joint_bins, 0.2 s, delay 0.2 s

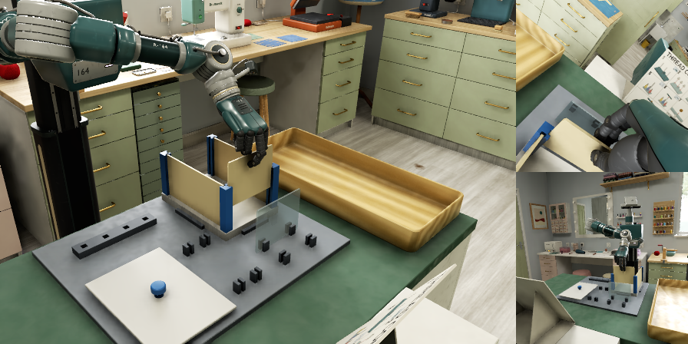R joints 105 16 -110 94 62 -70 92, 607 50 182, 3 -1 -100, 99 -10 3, 0, tips 15 39 124, 23 54 125, 7 54 125, -10 43 56, -22 42 51. Torso joints 718. Base. Camera 1194 -665 650, -55 69 -47, 77 63 3

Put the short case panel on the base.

122 127 126 127 121 130 132 0 128 128 128 128 128 128 128 128 128 128 128 128 128 128 128 128 128 128 128
